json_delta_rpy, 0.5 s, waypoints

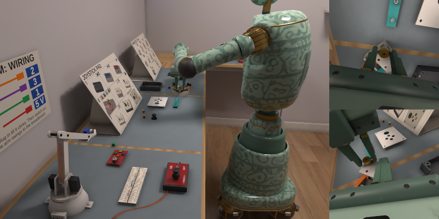R 523 154 866, -11 92 -37, 99 12 1, 0. L 471 183 858, 1 1 -100, 96 30 1, 30. Base. Camera -161 1438 1372, 46 -78 -43, -86 -50 -1

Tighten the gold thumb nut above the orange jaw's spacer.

{"right": {"position": {"x": 0.1, "y": -0.6, "z": -7.1}, "rotation": {"roll": -0.7, "pitch": -0.4, "yaw": -0.6}}, "left": {"position": {"x": 1.0, "y": 0.6, "z": -0.7}, "rotation": {"roll": 0.0, "pitch": 0.0, "yaw": -6.5}, "grip": 0.00}, "base": {"forward": 0.0, "left": -0.1, "turn_left": 0.0}}
